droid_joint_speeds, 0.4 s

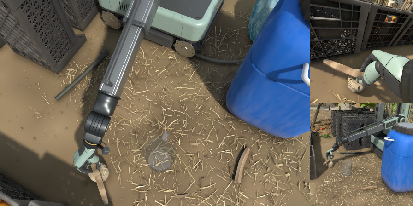R joints 85 74 223 223 -14 -41 61, 132 -929 103, 34 -13 -93, -63 -76 -12, 7, tips 15 31 124, 15 62 125, 7 45 63, -11 43 56. Torso joints 28. Camera 407 -966 1040, -18 38 -91, 90 44 0

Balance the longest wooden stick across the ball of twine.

[0.00, -0.01, 0.002, 0.002, -0.01, 0.01, 0.01, 1.00, 0.000, 0.000, 0.000, 0.000, 0.000, 0.000, 0.000, 0.000, 0.000, 0.000, 0.000, 0.000, 0.000]
